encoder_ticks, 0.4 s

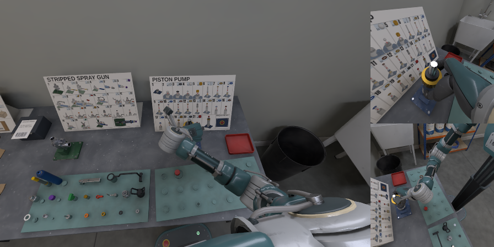R joints 15 19 -42 104 -23 -103 130, 510 -143 146, 50 4 -87, 8 -100 0, 52, tips 15 13 124, 24 80 126, 6 80 126, -10 40 66, -21 39 60. Torso joints 872. Base. Head -15 55. Camera 122 -22 783, 55 -15 -82, -26 -97 0
2220,2263,1571,3226,1786,877,3524,52,15,13,124,24,80,126,6,80,126,-10,40,66,-21,39,60,872,0,0,2048,1878,2673

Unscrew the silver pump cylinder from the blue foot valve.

2223,2259,1568,3221,1785,876,3523,41,15,18,124,24,75,126,6,75,126,-10,40,65,-22,39,59,872,0,0,2048,1878,2673
